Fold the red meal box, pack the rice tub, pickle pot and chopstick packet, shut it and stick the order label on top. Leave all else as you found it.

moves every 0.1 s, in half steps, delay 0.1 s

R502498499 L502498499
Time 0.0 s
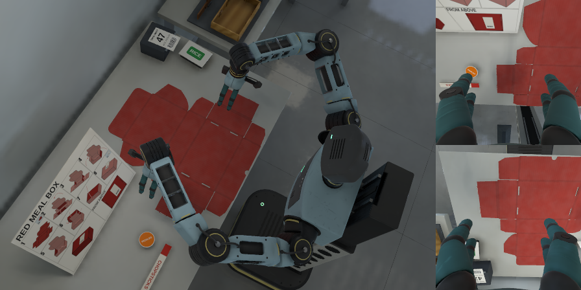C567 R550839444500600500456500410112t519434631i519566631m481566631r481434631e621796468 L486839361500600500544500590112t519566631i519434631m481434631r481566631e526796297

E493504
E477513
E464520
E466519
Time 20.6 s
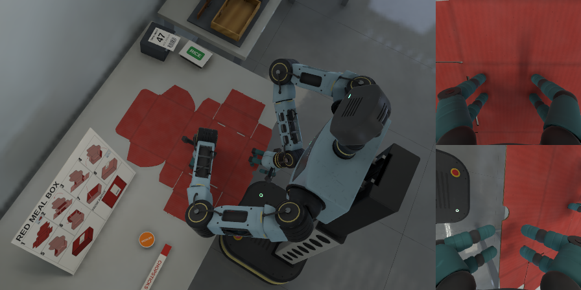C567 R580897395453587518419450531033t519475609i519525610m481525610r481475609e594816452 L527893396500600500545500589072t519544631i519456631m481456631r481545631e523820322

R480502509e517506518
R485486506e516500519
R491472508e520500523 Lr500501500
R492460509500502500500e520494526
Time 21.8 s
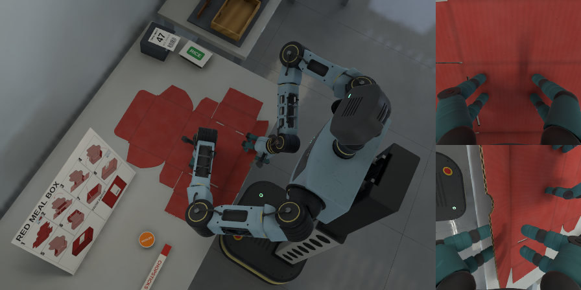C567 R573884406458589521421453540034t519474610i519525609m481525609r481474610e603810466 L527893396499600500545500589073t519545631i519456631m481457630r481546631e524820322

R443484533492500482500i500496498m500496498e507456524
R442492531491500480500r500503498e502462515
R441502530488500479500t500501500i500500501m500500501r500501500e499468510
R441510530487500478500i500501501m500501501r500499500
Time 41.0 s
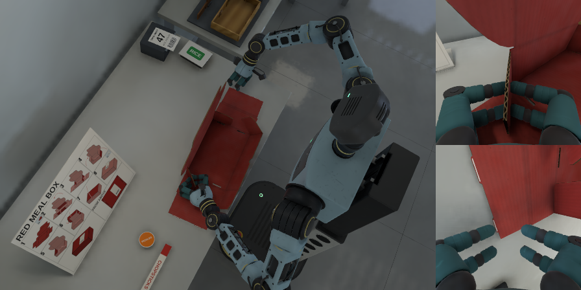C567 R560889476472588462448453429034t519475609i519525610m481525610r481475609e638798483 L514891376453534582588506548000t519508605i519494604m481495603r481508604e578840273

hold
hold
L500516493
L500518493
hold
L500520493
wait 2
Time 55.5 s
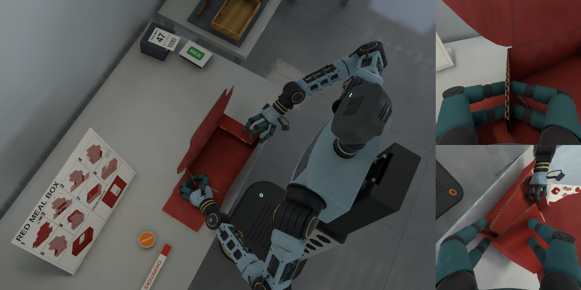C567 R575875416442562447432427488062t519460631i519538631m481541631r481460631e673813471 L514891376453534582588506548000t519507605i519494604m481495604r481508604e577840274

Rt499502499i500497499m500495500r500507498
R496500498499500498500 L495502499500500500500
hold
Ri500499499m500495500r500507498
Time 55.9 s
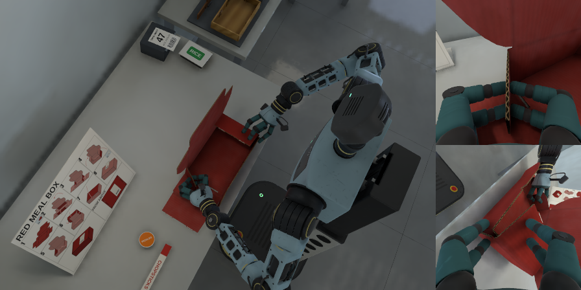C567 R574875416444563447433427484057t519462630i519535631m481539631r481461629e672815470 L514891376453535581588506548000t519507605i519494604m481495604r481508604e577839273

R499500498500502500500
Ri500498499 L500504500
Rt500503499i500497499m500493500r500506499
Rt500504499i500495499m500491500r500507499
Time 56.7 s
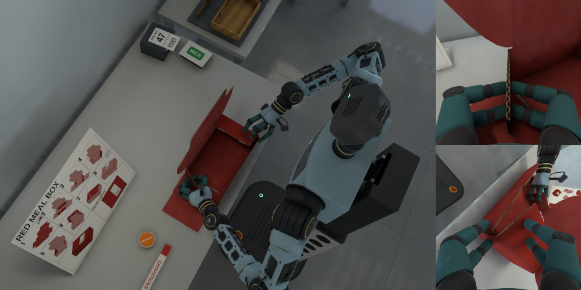C567 R574875416443563447433427485052t518463629i519532629m481538631r481465628e672814471 L514891376456534583589504545000t519507605i519494604m481495604r481508604e575839273

R497502499500498500500 L503514501504522495500
R493504500501498502500t500502499i500499499m500493499 L502514499
R491504501501496502500 L502514499500508500500
R488506500502496503500r500505499
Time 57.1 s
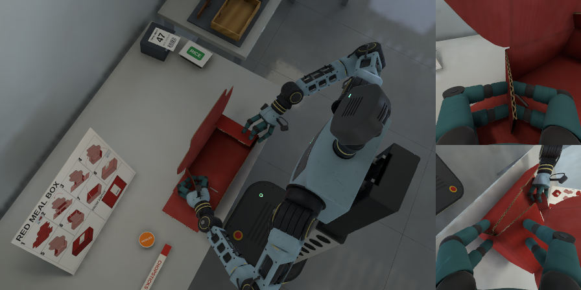C567 R574875416443563447434427484051t518464629i519531628m481537631r481466627e672814471 L515891377466533588594501535000t519507605i519494604m481495603r481508604e568836271

R488506500t500502499m500493499r500505498 L502514499
R488506500501496502500
Ri500499499
Rt500499500i500503500m500498500r500502500
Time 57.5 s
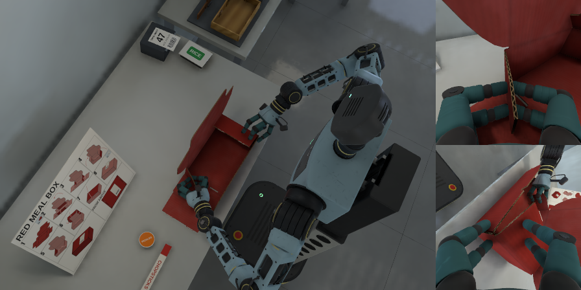C567 R573875416443563446435426482049t519465628i519530628m481536630r481465626e672815470 L515891377467534588594501534000t519507605i519493604m481495603r481508604e567835271

Rr500502500
hold
Ri500502500
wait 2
L502518499
hold
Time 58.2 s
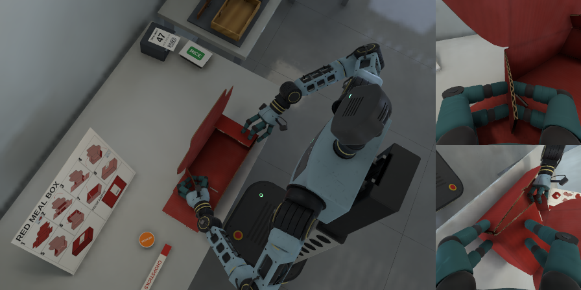C567 R573875416444563446435426482053t519464628i519533628m481536630r481465626e671815470 L515891377467534588594501534000t519507605i519493604m481495603r481508604e566835271

L502520499
hold
L500522500
hold
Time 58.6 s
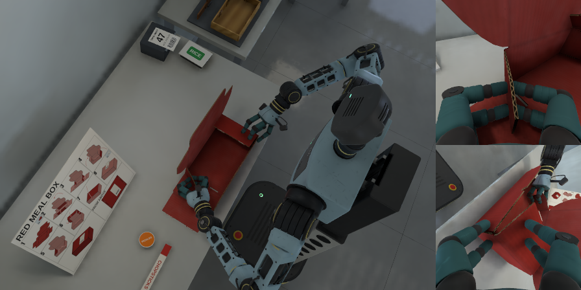C567 R573875416443562446436426482053t519464628i519533628m481536630r481465626e671815470 L515891377467534588594501534000t519507605i519493604m481495603r481508604e567835271

hold
hold
R491508492513496486500
R487516485526492473500m500498500
R483524480545488458500
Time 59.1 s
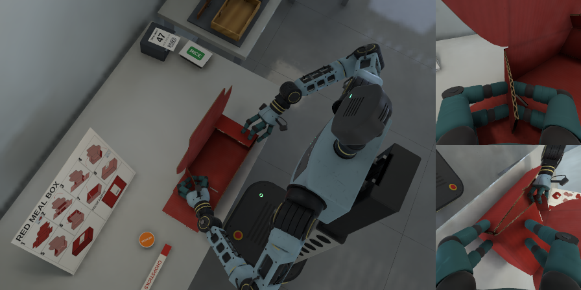C567 R573876416445564447435427480053t519464628i519533628m481536630r481465626e671816470 L515891377467534588594501534000t519507605i519493604m481495603r481508604e566835271

R481532479558488448500
R481534483564488440500
R484534488562490436500
R490532494556492445500
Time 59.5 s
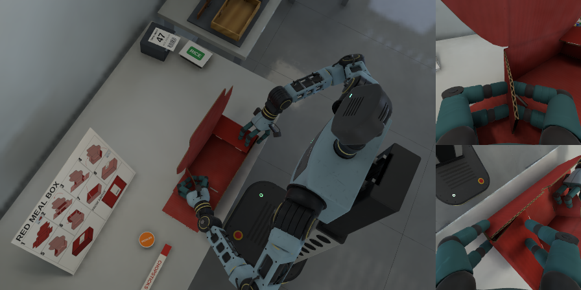C567 R572880414468588465421455459053t519464628i519533628m481536630r481466626e658829466 L515891377467534588594501534000t519507605i519493604m481495603r481508604e566835271

R496532498548494456500
R501532502538496473500
R505530504529498486500t500500499i500500499m500497499 L502520499
R507530508518500494500
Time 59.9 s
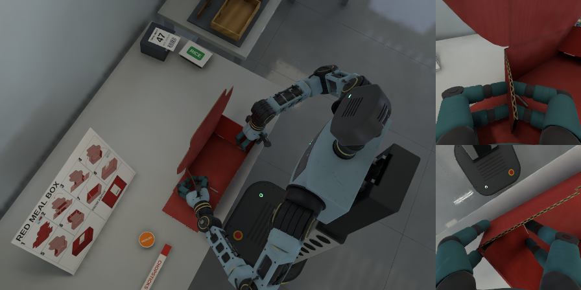C567 R572886413494599490415490448053t519464628i519533628m481536630r481467626e639837460 L515891377468534588594501534000t519507605i519493604m481495603r481508604e566835271

R507530508510500497500r500501499 L502518499
R509526508507494496500
R511520512506486494500
R512512514503476494500t500500499i500499499r500500499
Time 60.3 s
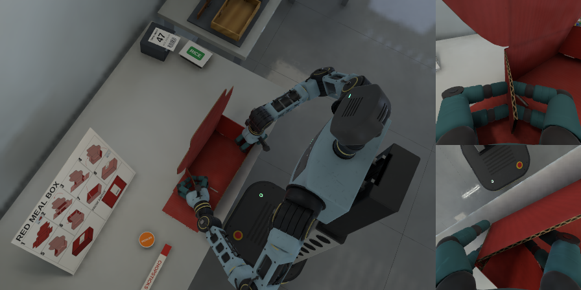C567 R573890414497600499416497446053t519464627i519533627m481535629r481468625e637838458 L515891377468534588594501534000t519507605i519493604m481495603r481508604e566835271

R509506516502466496500
R503504517501462497500m500498499
R493504516500458500500t500501499i500499499m500496499r500501499
R485506511500458500500t500502499i500498499m500494498r500503499
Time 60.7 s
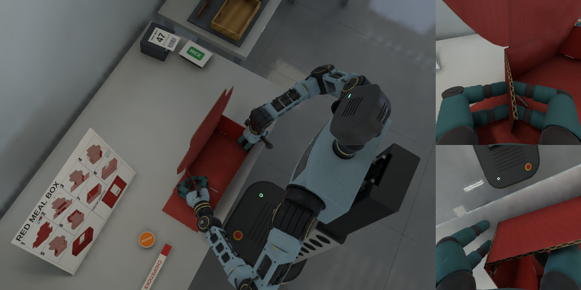C567 R575892417500600500428500431052t519464626i519532626m481536629r481468624e637836461 L515891377468534588594501534000t519507605i519493604m481495603r481508604e566835271

R481506507498460501500t500503499i500496498m500493498r500504498
R481502504490466506500t500503499i500495498m500493498r500504498
R486500504481474511500t500504499i500495498m500493498r500505498
R493498504483484510500t500503498m500494498r500503498 L502520499
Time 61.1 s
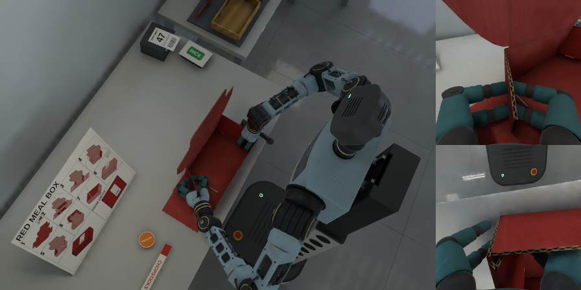C567 R572893418499600499443498418046t519467625i519529624m481532627r481471623e636835462 L515891377468534588594501534000t519507605i519493604m481495603r481508604e566835271

Ri500497498
hold
Rt500500499i500498498m500498498r500500499
Rt500500499i500498498m500498498r500500499
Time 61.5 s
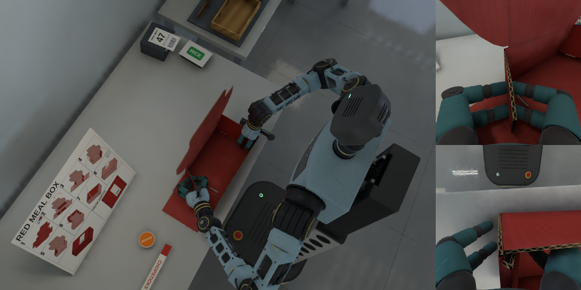C567 R571892418495599491450490414042t519470623i519528623m481528626r481474621e638833464 L515891376468534588594500534000t519507605i519493603m481495603r481508604e566835271

Rt500500499r500500498
Ri500498498m500498498
Rt500500498
Ri500498498m500498498r500500498
Rt500502498i500496497m500495497r500503498 Lt500497497i500508495m500506496r500491494
Rt500508497i500486494m500485494r500512495 L499514498t500499499i500503498m500502498r500497498
Rt500507498i500488495m500488495r500509496 L494508497t500501500i500499500m500499500r500501500
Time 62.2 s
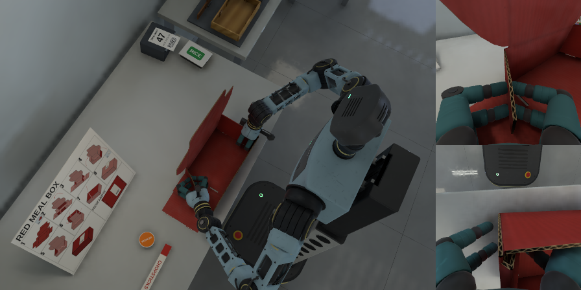C567 R571892418495599491449490414036t519472620i519524619m481525622r481477617e638833464 L515891376468534588594500534000t519507605i519493603m481495603r481509604e566835271

R499500503509500495500t500507498i500488495m500487495r500510496 L489504493499496503500t500502500i500498500m500498500r500502500
R498500504517500490500t500502499i500495498m500495498r500505498 L485500490497492502500t500501500i500499500m500499500r500500499
R498498504t500503499i500495498m500494498r500506497 L483494482492488502500t500502500i500498500m500498500r500502500
R500496504506500499500t500501500i500499500m500498500r500504499 L486488471489486502500t500505501i500496501m500494501r500504501
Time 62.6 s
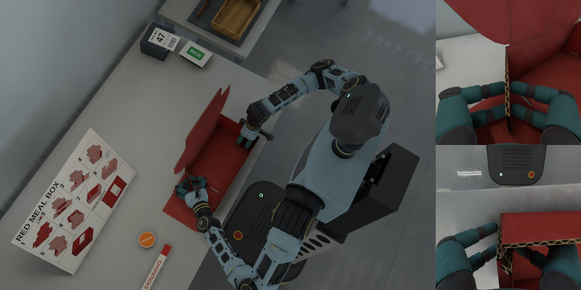C567 R571893419498600496449496414021t519478618i519516616m481516619r481482615e637834463 L513891376466535587593501536002t519509605i519491604m481493603r481510604e566835270

R505496504492500507500t500502499i500496498m500494498r500507497 L492476454486484504500t500509502i500490503m500488504r500510503
R506494506483500510500i500497499m500495498r500506497 L495460440485480502500t500507503i500491504r500508504
R506494506478500513500t500509491i500488484m500488484r500516481 L501436430483480503500t500509502i500490503m500489504r500508503
R506494506476500514500t500505493i500500494m500500490r500503494 L505416430485480502500t500506502i500494503
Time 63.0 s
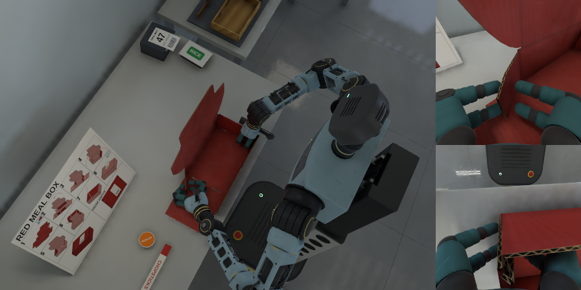C567 R571892419495600492449491414017t519480617i519513615m481514619r481484615e638833464 L511887368457542580589506545018t519517607i519483607m481483606r481518607e567830265

R504496507478500513500t500508494i500498494m500496489r500505495 L508428449489486502500m500496502r500503501
R506496506483498510500t500505496i500497497m500492492r500502499 L507456475494492501500t500502501r500502501
R504498507488500507500t500509494i500487492m500482490r500509495 Lm500499501
R506500506491500505500t500512491i500481486m500478486r500516488 L502494499i500499500
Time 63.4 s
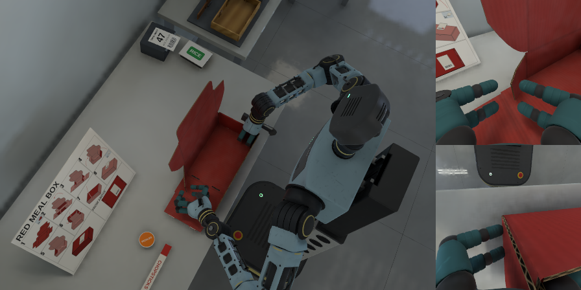C567 R572891420489598481451478416008t519487610i519511609m481511609r481488608e644831467 L511877360451546574586509551027t519522609i519478609m481478608r481522608e568819257

R505500504t500512490i500481484m500479484r500518485
Ri500483485m500481484
R503504501504500500500t500512491r500518484
R503508501511500496500 L502500499
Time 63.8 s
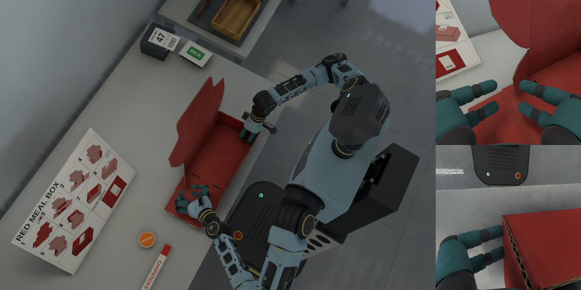C567 R572891421488597479451475417003t519488609i519508608m481508610r481489608e646830468 L511876360451546574585509551028t519522609i519477609m481478609r481522609e568818256

R503512501518500492500
R501514502520500491500
R503510501514500492500
R503506501509500495500
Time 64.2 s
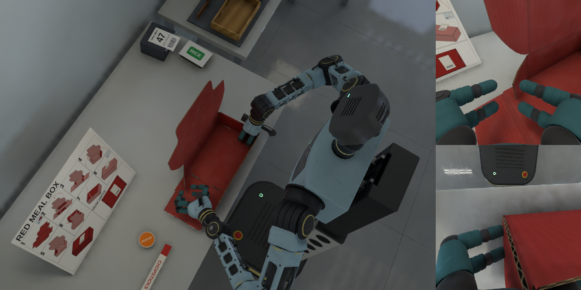C567 R572893421491599487450484415003t519489608i519508608m481508610r481489608e643831466 L511876359451546574585509551028t519522609i519477609m481478609r481522609e568818256

hold
R503504501
Rt500510492i500483484m500482485r500518483
hold
R503506501t500508494i500486487m500485489r500515487
R503510501t500506496i500488490m500488492r500512490
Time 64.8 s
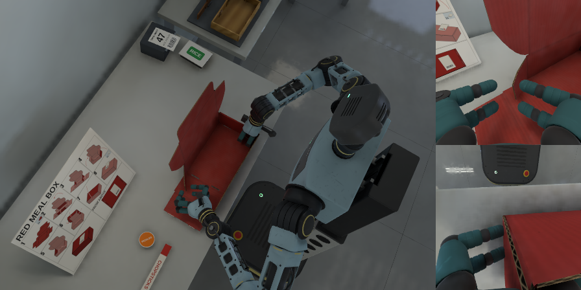C567 R572893421491599488451485414003t519489609i519508608m481508610r481489608e643832466 L511876359451546574585509551028t519522609i519477609m481478609r481522609e568818256

R502516499t500505497i500490492m500490494r500510491
R502518499t500504498i500491493m500491496r500509493
R502518499508502493500t500503498i500492494m500493497r500508494
R502516499511500491500i500493494m500493497
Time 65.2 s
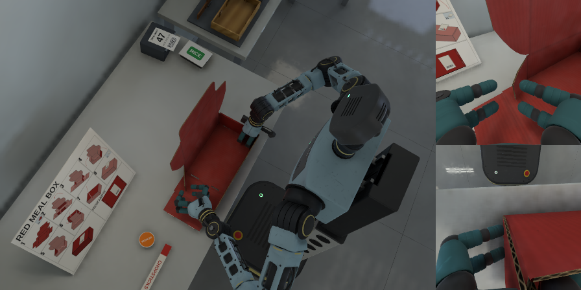C567 R572895421491599488450485414004t519488610i519509609m481509610r481489608e643832466 L511876359451546574585509551028t519522609i519477609m481478609r481522609e568818256

R502516499516500488500t500502498m500494497r500507494
R500516500517500485500
R503520501519502484500t500501499r500506495
R503524501520502483500t500503497i500493495m500491494r500504498
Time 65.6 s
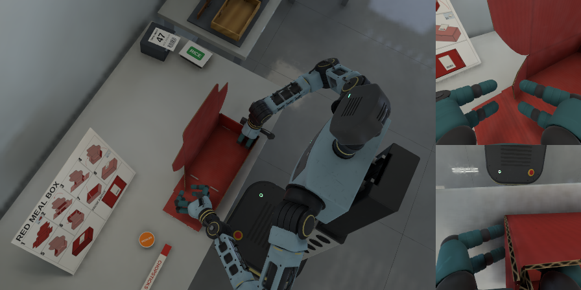C567 R572897421494600493450491414005t519489609i519510610m481510611r481490608e640833464 L512876359451546574585510551028t519522609i519477609m481478609r481522609e568818256

R502524499524502481500t500502498i500493495r500503499
R502526499526500480500
R502528499527500482500
hold
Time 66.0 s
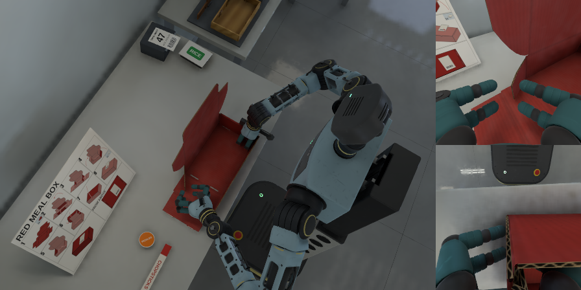C567 R572896422498600499450498413005t519490607i519512611m481511611r481491608e637834463 L512876360451546574585510551028t519522609i519477609m481478609r481522609e568818256

Rm500489494
hold
hold
Ri500491494m500489494r500501499
hold
Ri500492495m500490495
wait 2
Rt500500501
hold
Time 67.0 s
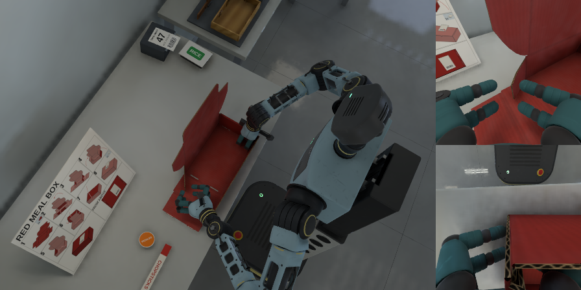C567 R572896422499600502450501413006t519491608i519513612m481512612r481491608e636834463 L512876360451546574585510551028t519522609i519477609m481478609r481522609e568819256

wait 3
R501524497i500493495m500491495r500501500
R501518497t500499500i500495496m500494496r500499500
R501514497t500498501i500498497m500498497r500498501
R501508497t500496501i500500497m500501497r500495501
R501504497515502489500i500500497
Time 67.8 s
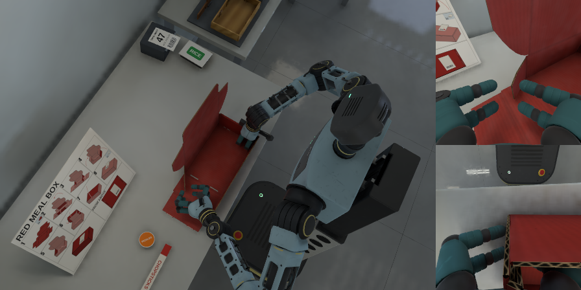C567 R572896422500600503450503413009t519489608i519515612m481514611r481490608e635835462 L512876359451546574585510551028t519522609i519477609m481478609r481522609e568819256

R501496497508502493500i500498497r500497501
R498484489488502503500i500496496m500497497r500499500
R495472484467504515500t500501500i500496496m500497497r500501500
R498472489465504516500t500503498i500493495m500494495r500505497
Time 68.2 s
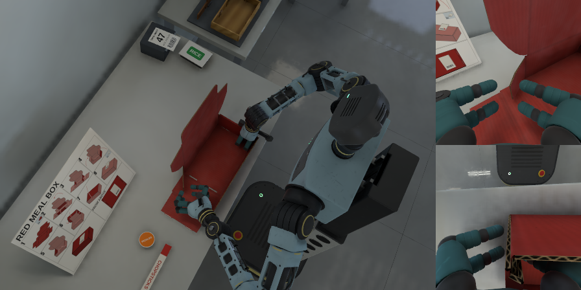C567 R572894420500600498449498414012t519486609i519515609m481515609r481486609e636834463 L511876359451546574585509551028t519522609i519477609m481478609r481522609e568818256

R502480496473502513500t500507495i500489493m500489493r500511493
R504490502484500509500t500511492i500484488m500484488r500516487
R503498505491500505500t500510492i500485488m500485488r500515486
Rt500508494i500487490m500486490r500514488
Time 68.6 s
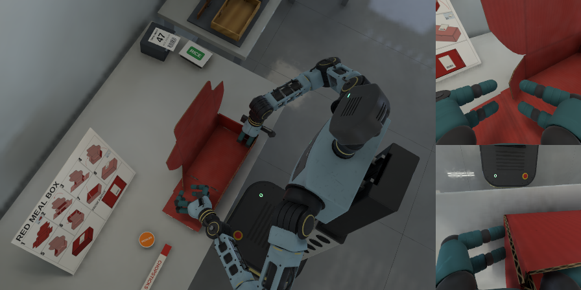C567 R572892420493599486449484415003t519491606i519510607m481510607r481491606e642832465 L511876359451546574585509551028t519522609i519477609m481478609r481522609e568818256

hold
R504504500505500497500
R504508500513500495500m500487489
R503514501518500492500
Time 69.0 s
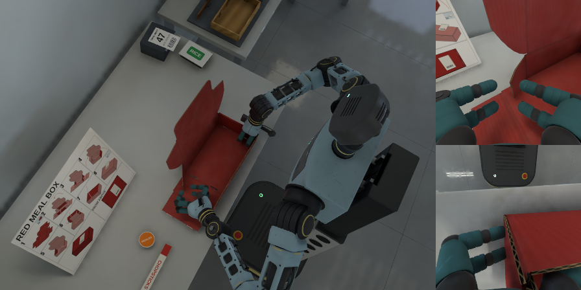C567 R572892420494599487449485415003t519491606i519510607m481510607r481491606e642832466 L511876359451546574585509551028t519522609i519477609m481478609r481522609e568818256

R502514503519500489500
R501510502514500492500
R503506501
Rm500488492
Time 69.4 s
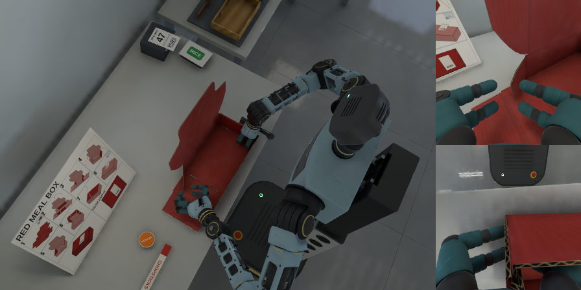C567 R572894421498600496448496414003t519491607i519510607m481510606r481491606e638834463 L511876359451546574585509551028t519522609i519477609m481478609r481522609e568818256

hold
hold
Rt500507495i500489492m500489494r500512490
R503506501t500505496i500492495m500493496r500509493
R503512501t500503498i500495497m500495499r500507495
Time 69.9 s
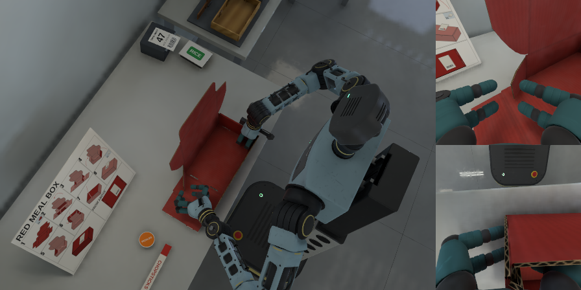C567 R572894421498600496449496414003t519491607i519510607m481510606r481491606e638834463 L511876359451546574585509551028t519522609i519477609m481478609r481522609e568818256

R502516499501500497500t500502498i500497498m500497500r500505497
R502518499t500502498i500497498m500498500r500504497
R502516499502500496500t500502498i500498498m500499501r500503498
R502520499506500494500i500499499m500500502r500502499
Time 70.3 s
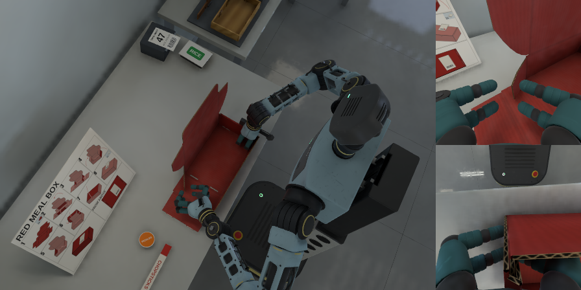C567 R572896421498600497448496414005t519490607i519511608m481511606r481490606e638834463 L511876359451546574585509551028t519522609i519477609m481478609r481522609e568818256

R502522499508500493500t500501499
R502522499509500492500m500498499r500501501
R502522499509500492500t500500501
R502524499509500492500
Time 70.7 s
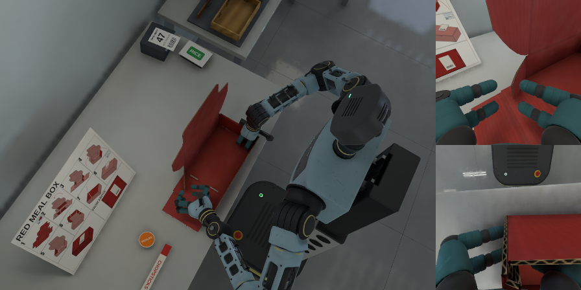C567 R573896421500600500448500414005t519490607i519512607m481512607r481491605e636835462 L512876359451546574585510551028t519522609i519477609m481478609r481522609e568818256

R502524499511500491500m500498499
R502524499513500490500
R502526499i500498499
hold
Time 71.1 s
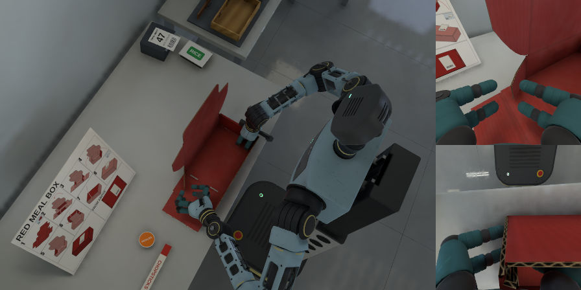C567 R573896421502600502448503414006t519490608i519512607m481513607r481491606e635835462 L512876359451546574585510551028t519522609i519477609m481478609r481522609e568819256

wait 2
Ri500498500m500498500r500500501
Rt500499500r500499501
Ri500499500
hold
Rm500499500
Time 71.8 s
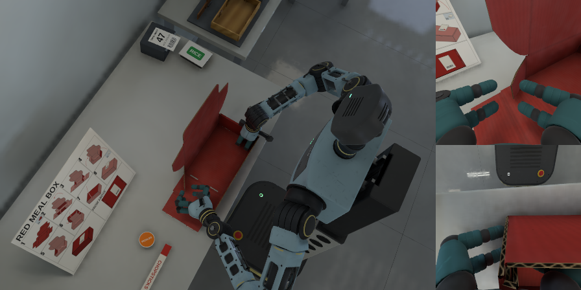C567 R573896421502600502448503414007t519489608i519512607m481513608r481490607e635835462 L512876359451546574585510551028t519522609i519477609m481478609r481522609e568819256

R501528497
hold
R497500499500500500500
hold
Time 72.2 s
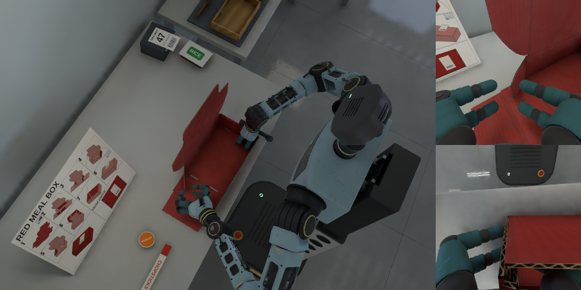C567 R573896421502600502448503414008t519489608i519513607m481513608r481490607e635835462 L512876359451546574585510551028t519522609i519477609m481478609r481522609e568818256

R498502501
hold
hold
R500500500t500501500i500497499m500497499r500501499
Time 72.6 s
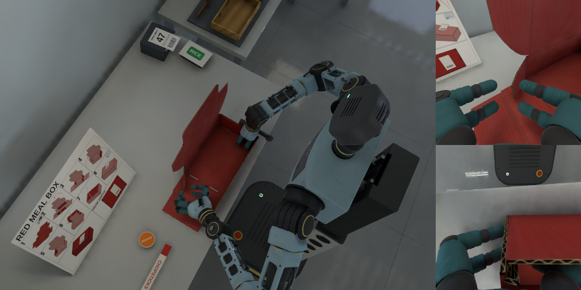C567 R572896421501600501448501414008t519489608i519513608m481513608r481490607e636835462 L511876359451546574585509551028t519522609i519477609m481478609r481522609e568818256

R500498500t500504498i500493496m500493496r500505497
R500496500t500504497i500492495m500492494r500507495
R501496502i500493495m500493495r500505496
R503494501t500501499i500496497m500495497r500502498
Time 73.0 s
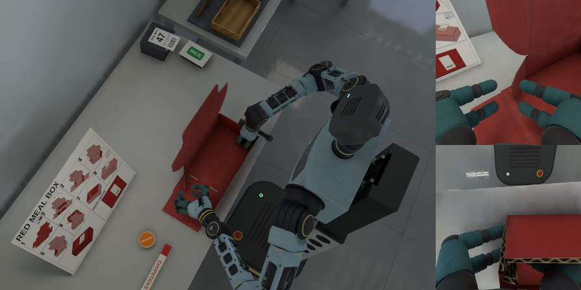C567 R572896421501600501448502414005t519490607i519511608m481512608r481491607e635835462 L511876359451546574585509551028t519522609i519477609m481478609r481522609e568818256

R502492499498500501500t500498501i500499500m500499500r500499501
R500482496481498511500t500497502i500501501m500501501r500496502
R497474490462498522500t500499501i500500501m500499500r500500501
R497474495462498522500t500503499i500496498m500496498r500505498
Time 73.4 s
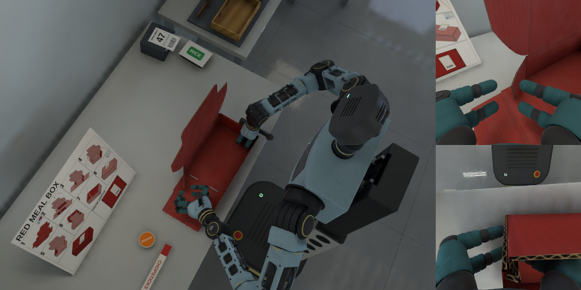C567 R572894421498600496449496414008t519488608i519512608m481513609r481488608e637834463 L511876359451546574585509551028t519522609i519477609m481478609r481522609e568818256

R500482500473500518500t500507496i500491494m500491494r500511493
R502490503484500512500t500510493i500485488m500486489r500515488
R505496504490500506500t500510492i500483485m500483485r500516485
Ri500484486r500515486
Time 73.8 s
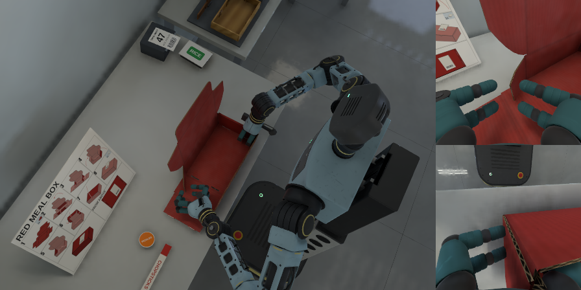C567 R571891420489598481450478416004t519491607i519510608m481511608r481491608e644831466 L511876360451546574585509551028t519522609i519477609m481478609r481522609e568818256

R504500502498500501500
R503504501506500499500r500515487
R503510501513500495500
R502512499518500492500
